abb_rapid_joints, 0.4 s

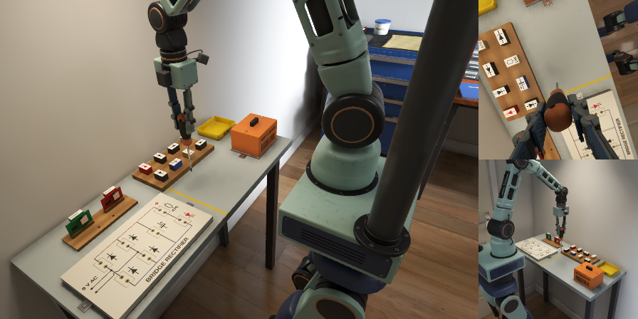R joints -13 19 -16 111 7 50 90, 474 0 234, 1 0 -100, -99 11 -1, 33. Torso joints 423. Base. Camera -75 551 655, 45 -67 -59, -85 -53 -4
MoveAbsJ [-13.4,19.1,-15.9,110.7,6.8,50.3,90.1], vmax, fine, tool0;
g_MoveTo 32.8;
Set_torso [423.0];
Set_base [0.0,0.0,0.0];

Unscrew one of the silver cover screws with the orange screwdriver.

MoveAbsJ [-13.5,14.0,-21.9,105.9,6.0,60.6,107.1], vmax, fine, tool0;
g_MoveTo 23.8;
Set_base [0.0,-0.1,0.0];
